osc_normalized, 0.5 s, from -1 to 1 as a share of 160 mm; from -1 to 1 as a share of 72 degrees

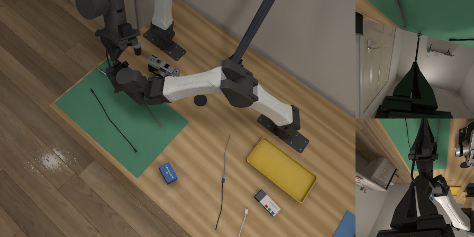R 358 -239 262, 34 37 -86, -94 16 -30, 6. L 344 -305 81, -10 -97 -24, 99 -9 -4, 2. Camera 612 180 911, -33 -21 -92, -65 76 5

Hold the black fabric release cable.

[-0.120, 0.033, -0.145, -0.038, 0.052, 0.028, 1.00, 0.040, 0.144, -0.057, -0.010, -0.213, -0.072, 1.00]
